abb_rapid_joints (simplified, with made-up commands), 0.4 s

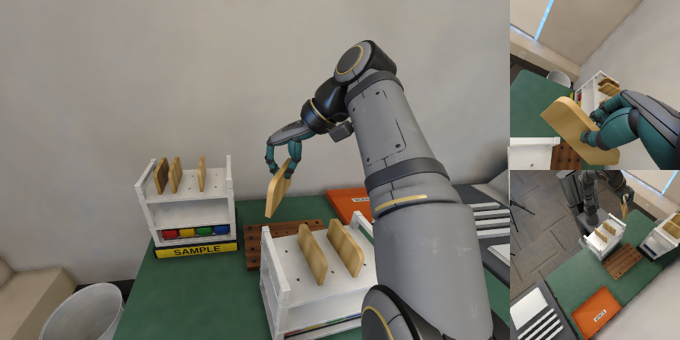R joints 7 -3 -2 64 34 100 -56, 380 50 1215, 0 -1 -100, 53 85 0, 8, tips 13 28 105, 18 49 105, 3 49 105. Torso joints 443. Base. Camera 29 148 1438, 85 -10 -52, -12 -99 0
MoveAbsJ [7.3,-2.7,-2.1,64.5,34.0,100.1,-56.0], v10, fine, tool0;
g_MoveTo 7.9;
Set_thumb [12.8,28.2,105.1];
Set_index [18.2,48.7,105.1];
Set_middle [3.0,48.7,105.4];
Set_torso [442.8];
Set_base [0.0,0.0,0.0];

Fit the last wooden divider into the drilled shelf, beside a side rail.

MoveAbsJ [7.4,-8.8,-5.8,90.6,34.2,99.8,-91.1], v300, fine, tool0;
g_MoveTo 0.0;
Set_thumb [13.4,37.3,102.8];
Set_index [17.5,42.9,103.3];
Set_middle [3.7,44.5,103.7];
Set_base [0.0,-0.1,0.0];
